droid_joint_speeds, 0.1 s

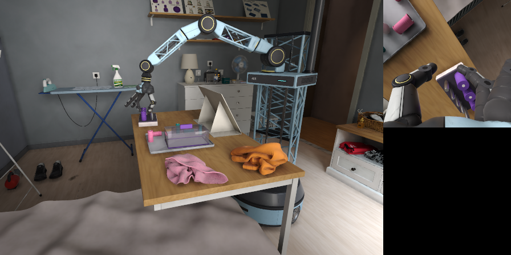R joints 34 62 0 66 12 46 20, 812 -460 899, 17 6 -98, 46 -89 2, 47, tips 0 -36 175, 30 126 156, 0 34 178, -30 120 161. Torso joints 592. Base. Camera 1487 837 1223, -61 -73 -30, -77 64 0

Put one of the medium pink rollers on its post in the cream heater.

[-0.49, -0.04, -0.27, 0.08, 0.02, -0.01, 0.77, 0.69, 0.000, 0.000, 0.000, 0.000, 0.000, 0.000, 0.000, 0.000, 0.000, 0.000, -0.011, 0.011, 0.000, 0.000, 0.000, 0.00]
